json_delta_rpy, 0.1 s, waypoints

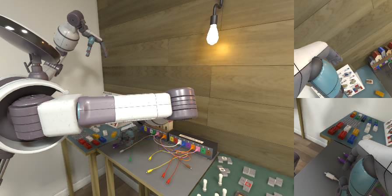R 541 -25 37, -27 -4 -96, -15 99 0, 8, tips 24 38 133, 26 78 135, 9 54 93. L 543 251 647, 0 0 -100, -100 0 0, 119, tips 21 14 152, 30 -130 154, 6 -130 154. Base. Camera -18 -770 570, 71 67 -22, 69 -73 -2

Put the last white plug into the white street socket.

{"right": {"position": {"x": -5.9, "y": -0.3, "z": -4.6}, "rotation": {"roll": 0.1, "pitch": 0.0, "yaw": 0.1}, "thumb": {"thumb_x": 0.1, "thumb_y": 0.1, "thumb_z": 0.0}, "index": {"index_x": 0.1, "index_y": -0.4, "index_z": -0.1}, "middle": {"middle_x": 0.0, "middle_y": 0.0, "middle_z": -0.3}}, "left": {"position": {"x": -0.3, "y": -0.2, "z": 0.5}, "rotation": {"roll": 0.1, "pitch": 0.1, "yaw": 0.1}}, "base": {"forward": 0.3, "left": 0.1, "turn_left": 0.0}}
